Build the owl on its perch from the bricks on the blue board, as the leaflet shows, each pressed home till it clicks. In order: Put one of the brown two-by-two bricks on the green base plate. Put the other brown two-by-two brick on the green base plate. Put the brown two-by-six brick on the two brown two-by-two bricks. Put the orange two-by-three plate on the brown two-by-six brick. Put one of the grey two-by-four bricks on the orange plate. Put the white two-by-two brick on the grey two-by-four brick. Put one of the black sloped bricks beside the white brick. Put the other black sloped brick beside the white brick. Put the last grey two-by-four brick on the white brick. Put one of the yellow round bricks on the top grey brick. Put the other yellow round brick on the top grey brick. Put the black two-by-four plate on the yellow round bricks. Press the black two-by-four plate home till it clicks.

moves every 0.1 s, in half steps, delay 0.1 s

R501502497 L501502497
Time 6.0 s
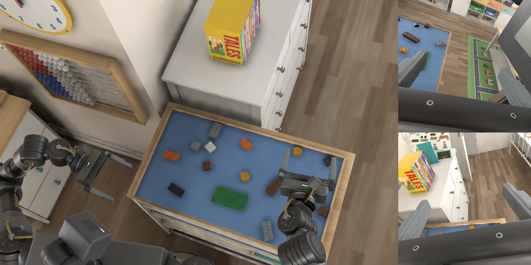C564 R538785362526529592596500473110e545781241 L396822361586529458460489409110e285836373

R501498497 L501498497
R500490496e510492520 L500488496e504488503
R500478496e509478518 L500476496e503476501
R500466496e509464518 L498466496e503464501
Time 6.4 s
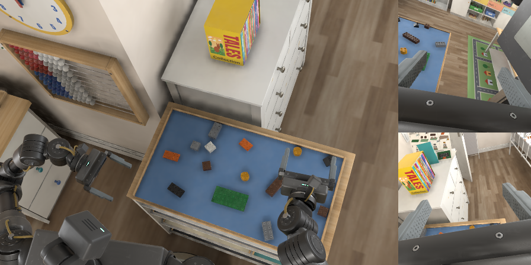C564 R538782362526529592596500473110e545778241 L396819361586528458460489409110e285834374

R500458496e510460520 L498458496e504458503
R501448497e510458524 L501448497e505452506
R501448497e511458526 L501448497e505450506
R501456497e511460521 L501454497e504454503
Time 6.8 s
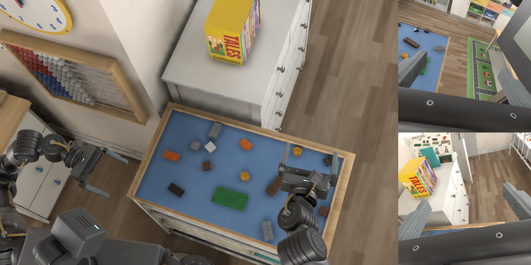C564 R537773362526529592596500473110e545771241 L396810360586528458460489409110e285827374

R503458496e510460520 L501456497e504456503
R502460495e510460520 L500458496e504458503
R500460496e510460520 L500458496e504458503
R500462496e510460520 L501462497e503460501
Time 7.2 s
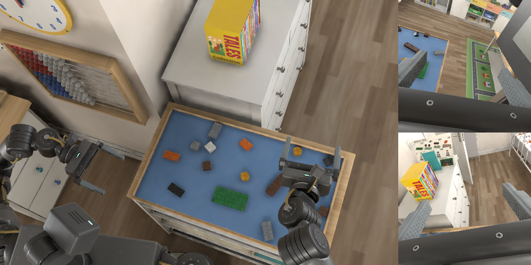C564 R538764361526529592596500473110e545762241 L396801360586529458460489409110e285817374

R501460497e510460520 L499460498e503458501
R501458497e511460521 L501458497e503458501
R501458497e511458521 L500456496e504456503
R502460495e510460520 L500458496e504458503
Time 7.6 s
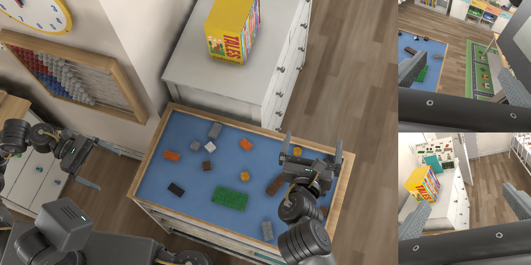C564 R537754362526529592596500473110e545751241 L396791361586528458460489409110e285806374

R502462495e510462520 L498460496e503460501
R500460496e511460521 L501460497e503458501
R500456496e511458521 L501456497e504454503
R501456497e511458521 L501456497e504454503
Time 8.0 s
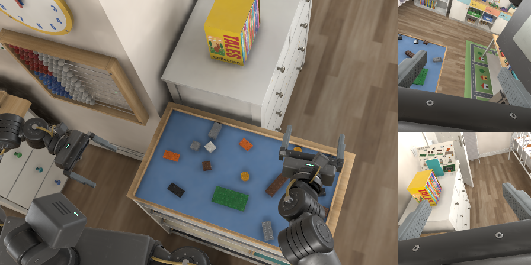C564 R537746361526529592596500473110e545744241 L396783360586528458460489409110e285800374

R503460496e510458520 L500460496e503458501
R503468496e509460518 L500468496e501462497
R500480496e509472518 L501478497e501474497
R500492496
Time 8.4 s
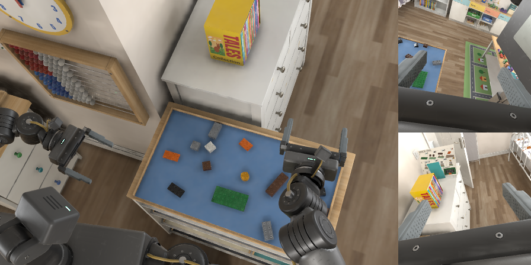C564 R538738362526529592596500473110e545733240 L396774361586528458460489409110e285789373

hold
hold
hold
R500500496
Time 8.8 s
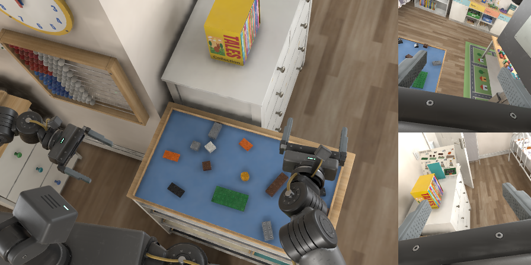C564 R538738362526529592596500473110e545733240 L396774361586528458460489409110e285789373

R498504496500498500460
R480532505498488501460
R461566515494476501460 L498500496
R448590522492468502460
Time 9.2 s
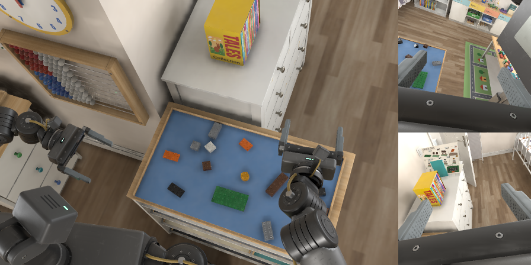C564 R535742363520530593598500478099e544734240 L396774360586528458460489409110e285789373

R443600524489464501460
R441602525489462501500
R438604524489462501500
R438604524490462498500
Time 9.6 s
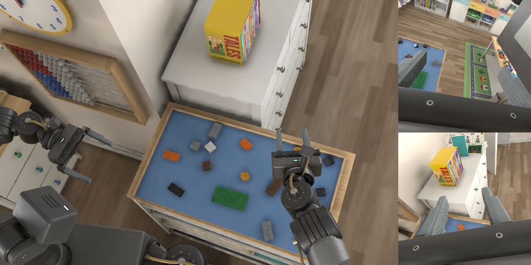C564 R523762369496537593600500504052e546738241 L396774361586528458460489409110e285789373

R440602523490462498500
R440602523490462498500
R439602522490464498500
R441602521489464496500
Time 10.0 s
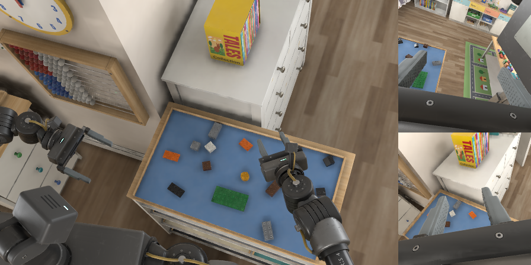C564 R509786375470544585594500533052e551742256 L396774361586528458460489409110e285789373

R441602521489464496500
R443600520491464496500
R443600520490464494500
R443602520492464493500
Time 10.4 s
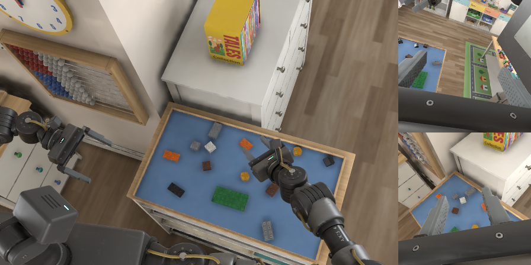C564 R498804379453550573584500554052e554748269 L396774361586529458460489409110e285789373

R441602521492464493500
R443600520492464493500e489552611
R445598519492464493500
R447596520494464492500
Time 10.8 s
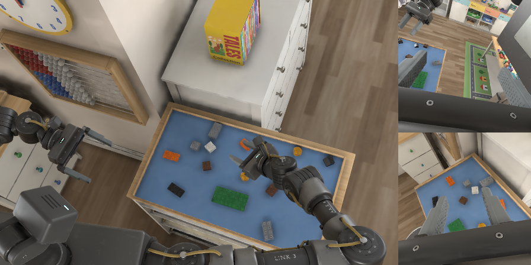C564 R484828385437558553565500576052e552761293 L396774361586529458460489409110e285789373

R446600518493464490500
R445600519495464489500
R447600520496464491500
R449600519496464491500
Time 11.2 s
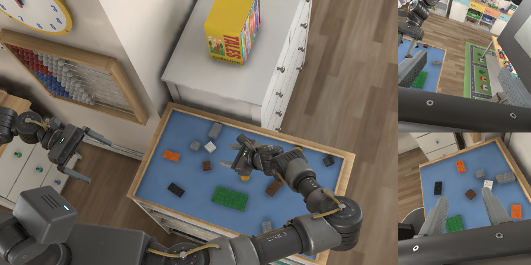C564 R473849389430563532542500591052e545772314 L396774361586529458460489409110e285789373

R447600520496464488500
R447598520498464487500
R449598519499464489500
R449598519499464489500
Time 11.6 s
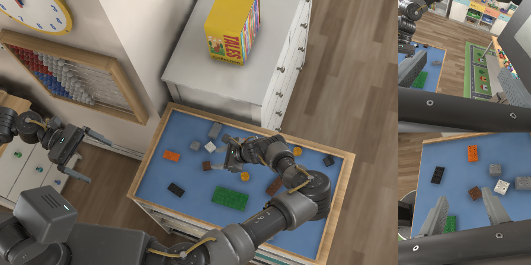C564 R464867393428568514519500598052e534780330 L396774361586529458460489409110e285789373

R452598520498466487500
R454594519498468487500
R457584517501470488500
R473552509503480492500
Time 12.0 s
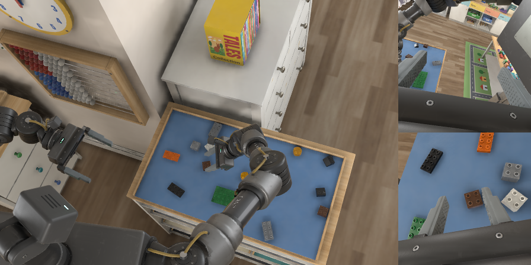C564 R453887398432573496495501600052e510789349 L396774361586529458460489409110e285789373

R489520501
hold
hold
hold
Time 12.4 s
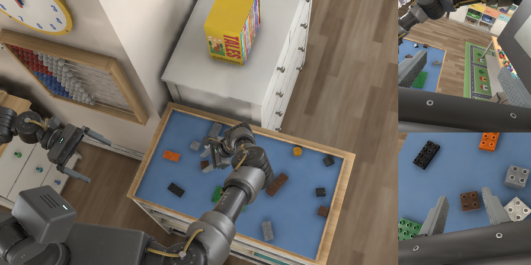C564 R451892399434575493488500599052e499792354 L396774360586528458460489409110e285789373

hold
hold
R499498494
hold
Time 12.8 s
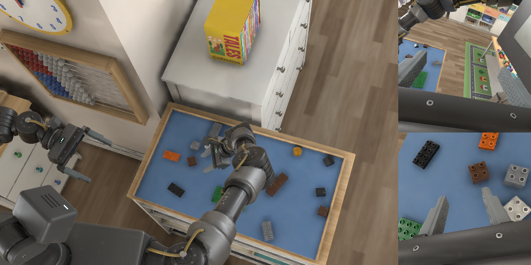C564 R451892399435575493489500599052e499792354 L395774361586528458460489409110e285789373

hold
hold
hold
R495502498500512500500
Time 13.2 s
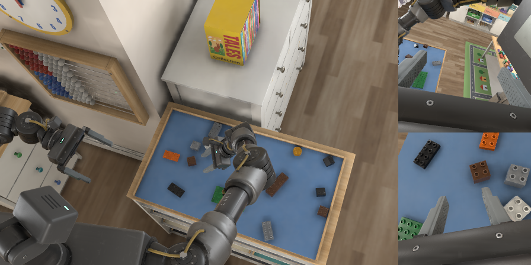C564 R451892399435575493489500599052e499792354 L396774361586528458460489409110e285789373

R488502499500526500500
R485500501500534500500 L502500495
R487500504501536502500
R487500506501538502500
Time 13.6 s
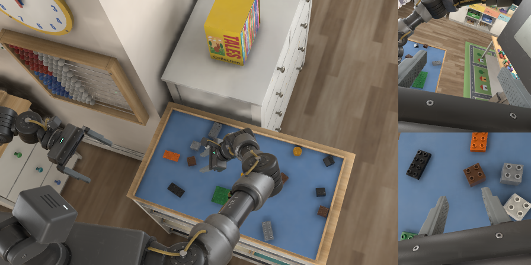C564 R448892400434575507510500599052e507795347 L396774360586528458460489409110e285789373

R486500507500540500500
R483500506500540500500
R485500505501538502500
R487500506503538501500
